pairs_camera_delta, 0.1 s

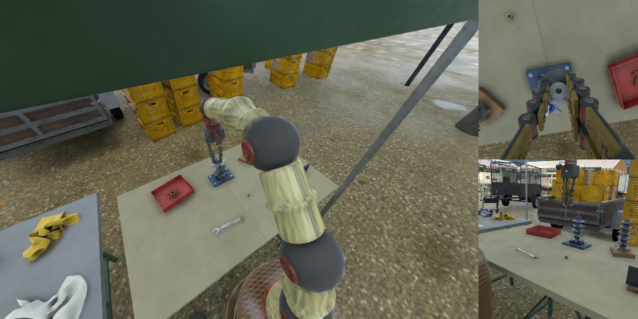R -117 -12 843, -1 70 71, -91 29 -29, 23. Base. Camera 859, 0 -70 -71

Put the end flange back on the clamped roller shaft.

position x=-3 y=-31 z=+33 rotation rx=+0.6 ry=-0.1 rz=+0.0 grip=-23 | base forward=+0 left=+0 turn_left=+0.0
